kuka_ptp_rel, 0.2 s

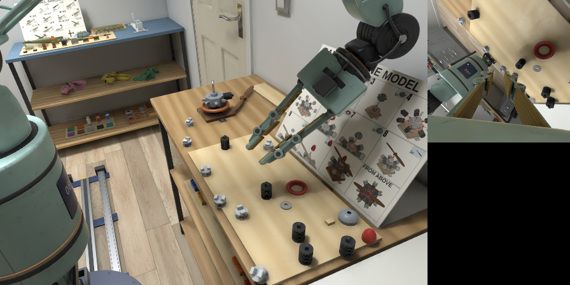R joints 18 54 94 -3 80 -49, 589 -199 933, -72 17 -67, 32 -78 -54, 33. Torso joints 166. Camera 292 -753 1353, 26 80 -53, 93 -36 -9

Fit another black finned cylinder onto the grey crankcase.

PTP_REL {A1 3.32, A2 2.03, A3 -3.59, A4 -0.46, A5 3.79, A6 9.32}
